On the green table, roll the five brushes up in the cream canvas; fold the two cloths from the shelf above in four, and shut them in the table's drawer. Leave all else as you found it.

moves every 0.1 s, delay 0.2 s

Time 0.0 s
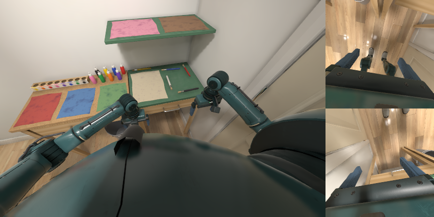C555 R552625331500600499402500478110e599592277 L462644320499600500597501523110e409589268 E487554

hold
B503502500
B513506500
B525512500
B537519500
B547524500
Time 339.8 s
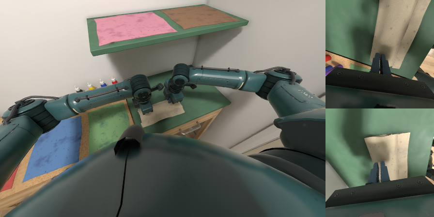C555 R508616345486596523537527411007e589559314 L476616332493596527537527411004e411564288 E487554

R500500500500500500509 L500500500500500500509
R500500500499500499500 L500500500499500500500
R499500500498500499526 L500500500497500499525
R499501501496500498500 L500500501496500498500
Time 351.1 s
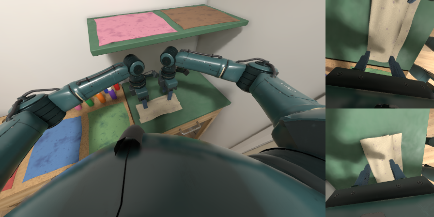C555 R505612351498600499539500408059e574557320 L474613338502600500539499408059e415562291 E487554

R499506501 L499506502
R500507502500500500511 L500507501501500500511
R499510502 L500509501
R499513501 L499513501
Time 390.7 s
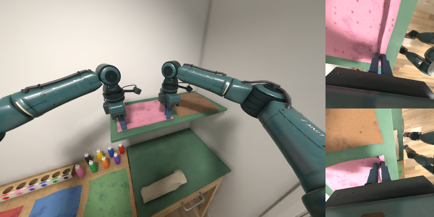C530 R505576356495600499537501407006e571535318 L459576338505600502537500407005e403537287 E488530

R500503501
R500504501500500500497 L500503501500500500497
hold
hold
hold
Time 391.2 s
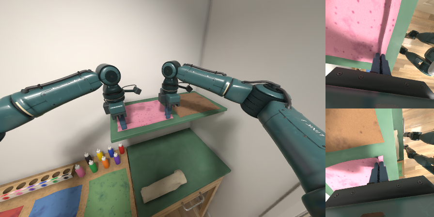C530 R505576356495600499537501407002e571535318 L459576338505600502537500407003e403537287 E488530

hold
R500503501499500500504 L500503501500500500504
hold
R500504501
hold
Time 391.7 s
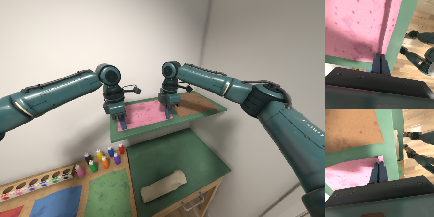C530 R505576356495600498537500407002e571535318 L459576338505600503537501407002e403537287 E488530

hold
R500500501501500500500 L500499501
R500495501 L500494501501500501500
R500486500503500501500 L500485500503500502500
R500477499504500502500 L500478498504500502500
R501473498506500502500 L501474498506500502500
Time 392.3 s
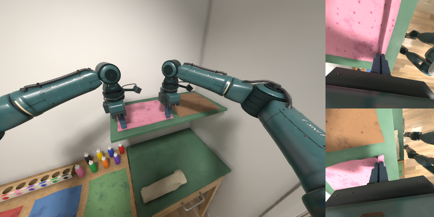C531 R505574356495600499537501407002e571535318 L459574338504600503537502407002e403536286 E488530

R501473498507500503500 L501473498507500503500
R501473498508500503500 L501472498508500504500
R501472498509500503500 L501472497508500504500
R501472497509499503500 L501473497509500503500e499476493
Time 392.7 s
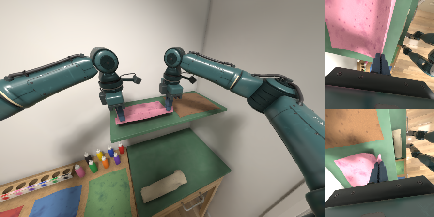C531 R505562355491599510537513408002e574529316 L459561337500599514537513408002e403529285 E488530

R501473497508500504500 L501473497509500503500e498472490
R501472497508500504500 L501473497508500503500e500475491
R501472497508500503500 L501473497507500503500
R502473496508500503500e508487493 L501472496508500503500
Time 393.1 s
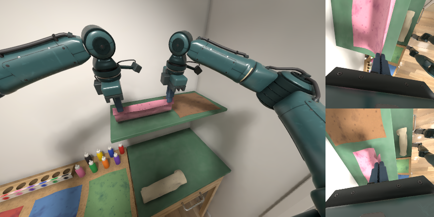C531 R506551354486597521536525410002e577526315 L459551336495597525536525410002e403522283 E488530

R502473495507500503500 L502472495508500504500e502480491
R502472494507500503500 L502473495507500504500e503475488
R502472495507500503500 L502473495507500503500e503477489
R502473495508500503500 L502473495507500503500e503483491
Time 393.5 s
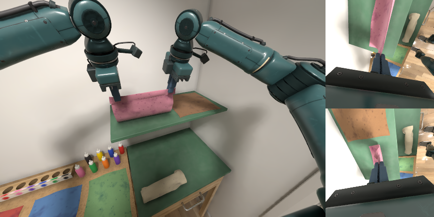C531 R506539352482593532535536414002e580521312 L460539334491593536535537414002e404514280 E488530

R502474496507500503500 L502474495507500503500e504486493
R502477496506500502500 L502478496506500503500e503488493
R502483497504500502500 L501483497505500502500e502486491
R501490498503500501500 L500490499e501488492
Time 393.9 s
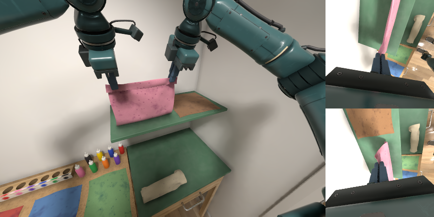C531 R507528350478588541533547418002e582517309 L461528332487588545533546418002e405505276 E488530

R500496501 Le500492494
R498502504 L499502504
R496507508 L497506508
R495512513 L495511513
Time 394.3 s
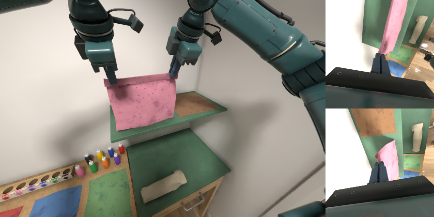C531 R507524350477587544533550420002e583515308 L461525332486587548532550419002e406501273 E488530

R493515517499500500500 L493515516
R493518518 L492518518499500499500
R493519518499500499500 L492520519498500499500
R493520518498500499500 L493520519498500499500
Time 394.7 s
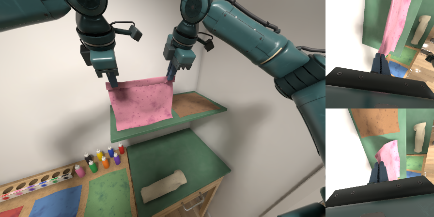C531 R505531357477587543533549419002e580518311 L458531338486587547533549419002e405505275 E488530

R493520518498500499500 L493519518
R492520518498500499500 L493519517498500499500
R492520518498500499500 L493519518498500499500
R493519518498500499500 L493520518498500499500e502509506
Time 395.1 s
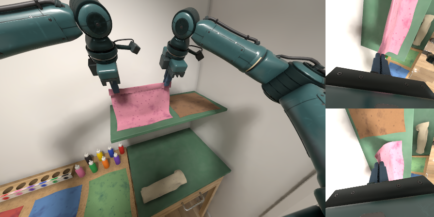C531 R501539364479589540534545418002e576521314 L455539346487589544533546417002e405510278 E488530

R493520518498500499500 L493520518497500499500
R493519518497500499500 L493519517497500499500
R493519518497500499500 L493519518497500498500
R493519517498500499500e486504504 L493519517
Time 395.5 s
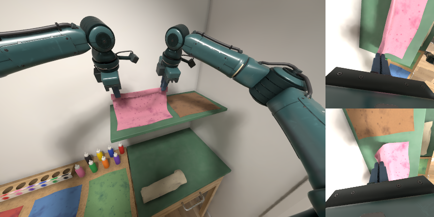C531 R499546371480591537534542416002e572524315 L453546353489591541534542416002e405513280 E488530

R494518516498500499500 L494518516498500499500
R495513512 L496513512498500499500
R497508508499500500500 L497508508
R499504503 L498504503
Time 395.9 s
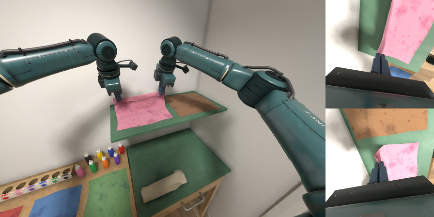C531 R496555378481592533535538414002e564527318 L450554360491592537535538414002e407519284 E488530

hold
hold
hold
hold
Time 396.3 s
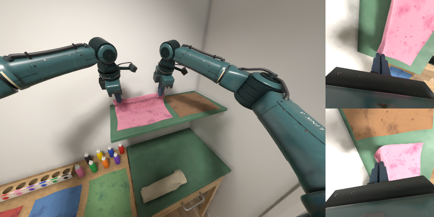C531 R495556379481592533535538414002e563527318 L449555361491592537535538414002e407519284 E488530

hold
R500501499498500499500 L501501499498500499500
R501503498496500498500 L501504498496500499500
R502507494494500497500 L503507494494500498500
R504510490492501497500 L504510490492500497500
R506511486491501497500 L506511487491500496500
